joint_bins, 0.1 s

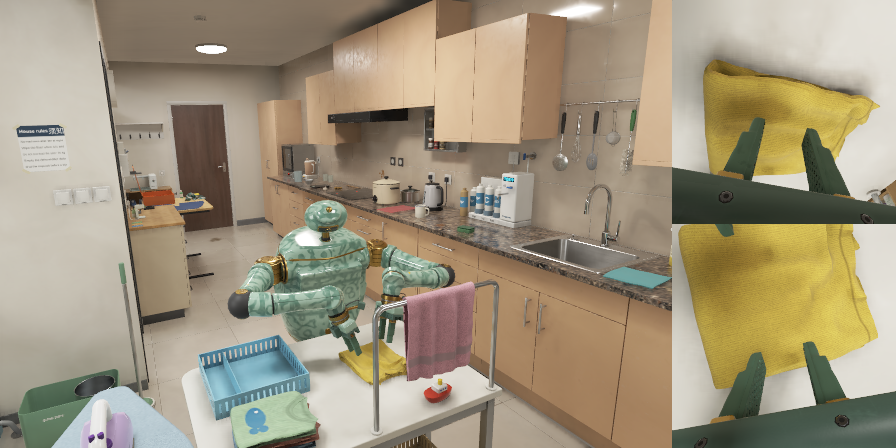R joints 105 37 -91 117 -119 81 -38, 486 -57 70, 13 33 -93, 98 7 17, 38. L joints 93 36 -75 120 110 -104 29, 477 72 79, 16 -25 -95, 99 10 14, 38. Torso joints 196. Base. Camera 1690 -656 824, -89 40 -22, 42 91 -3

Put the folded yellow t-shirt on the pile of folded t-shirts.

128 129 126 140 117 128 138 88 125 128 126 140 120 124 141 87 128 128 128 128
